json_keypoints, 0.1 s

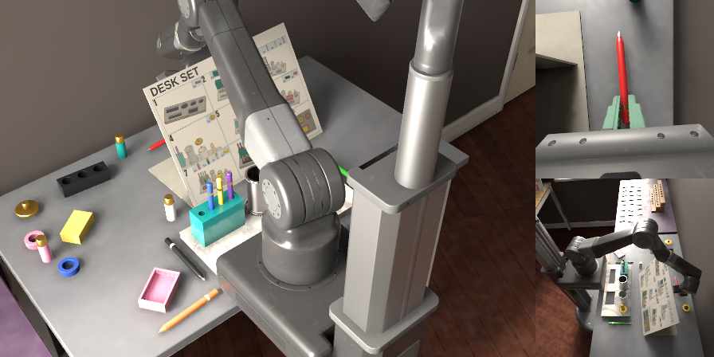R 672 -115 815, -3 34 -94, 100 7 0, 10. Base. Camera -598 584 1926, 59 -45 -67, -62 -78 -2
{"arm": {"points": [674.6, -156.5, 928.0, 656.7, -116.4, 815.4, 686.4, -114.3, 815.4]}, "base": [0.0, 0.0, 0.000]}

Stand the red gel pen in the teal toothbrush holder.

{"arm": {"points": [674.9, -156.4, 935.1, 661.8, -115.9, 822.4, 681.7, -114.5, 822.4]}, "base": [-0.2, 0.1, 0.000]}
